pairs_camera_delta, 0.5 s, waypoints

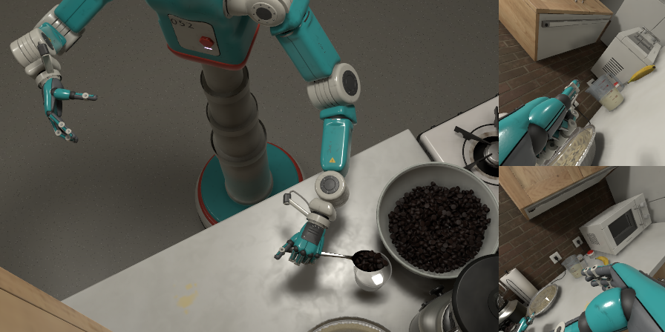R -286 -85 1091, 92 39 -10, -40 89 -23, 63, tips 10 -8 81, 14 69 82, 3 70 83, -8 70 80, -19 69 68. L 77 187 1184, -36 83 43, 23 -37 90, 0, tips 41 -64 52, 15 -29 38, 4 -30 37, -8 -28 31, -19 -29 31. Camera 2162, -9 -40 -91

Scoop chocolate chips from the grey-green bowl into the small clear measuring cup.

R: position x=+0 y=+0 z=+0 rotation rx=-0.1 ry=+0.0 rz=+0.0 | L: position x=-2 y=-4 z=-11 rotation rx=+1.6 ry=-10.9 rz=+4.3 thumb thumb_x=+1 thumb_y=+1 thumb_z=+1 index index_x=+0 index_y=-1 index_z=-2 middle middle_x=+0 middle_y=-1 middle_z=-2 ring ring_x=+0 ring_y=-1 ring_z=-1 little little_x=+0 little_y=+0 little_z=+0
